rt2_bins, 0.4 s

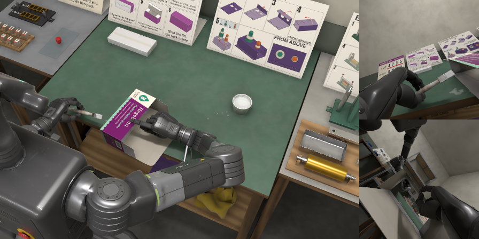R 446 -66 847, 19 82 -54, -25 57 78, 0, tips 32 78 95, 28 113 120, 5 40 64, -10 38 59, -22 37 54. L 396 185 853, 65 -27 -71, -76 -18 -62, 8, tips 15 -35 124, 24 -58 125, 7 -58 125, -10 -42 56, -22 -42 51. Base. Camera -232 -493 1976, 54 24 -81, 42 -91 1

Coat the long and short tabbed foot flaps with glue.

0 128 128 128 128 128 128 255 128 128 128 128 128 128 128 128 128 128 128 128 128 128 128 113 121 117 106 76 128 255 128 128 128 128 128 128 128 128 128 128 128 128 128 128 128 128 128 128
